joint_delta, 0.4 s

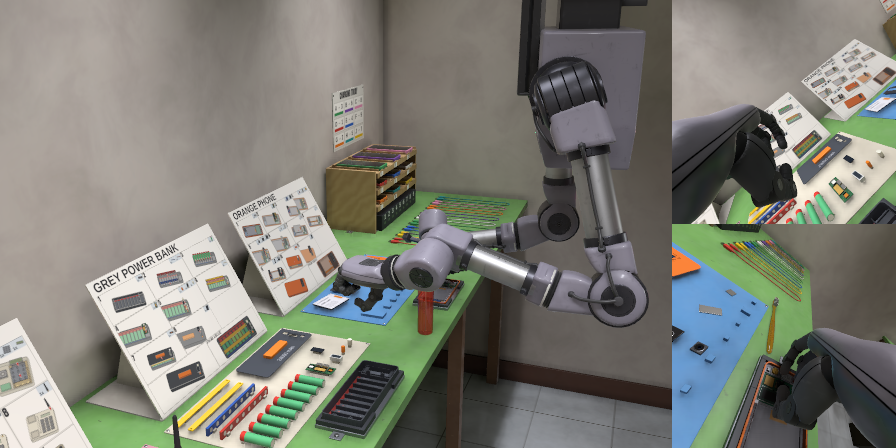R joints -10 -2 90 -36 -93 111, 292 -366 13, -1 0 -100, -33 -94 0, 5, tips 15 32 109, 22 61 110, 5 43 74, -11 40 66, -27 38 59. L joints -21 15 129 36 -42 -22, 428 230 203, 45 -21 -87, -79 36 -50, 10, tips 16 -29 108, 22 -64 110, 5 -43 74, -11 -40 66, -27 -37 59. Torso joints 682. Base. Camera 144 1484 758, 23 -93 -30, -97 -23 -2

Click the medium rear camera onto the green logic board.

R498500512499492494501t500500500i499500500m500500500r500500500l500500500 L500500500500500500501t500501500i500500500m500500500r500500500l500499500 B500500500
